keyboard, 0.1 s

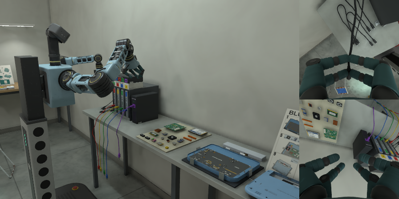R -78 202 1381, 28 85 45, -85 -1 53, 36, tips 19 -26 111, 19 26 111, -19 18 131, -19 -19 131. L -417 342 1977, 4 100 8, 7 8 -99, 0, tips 19 5 108, 19 -6 108, -19 -9 108, -19 8 108. Base. Camera 1324, 0 24 97, 100 1 0

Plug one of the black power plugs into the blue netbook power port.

L> a3 r27 s6 i2 e6 j1
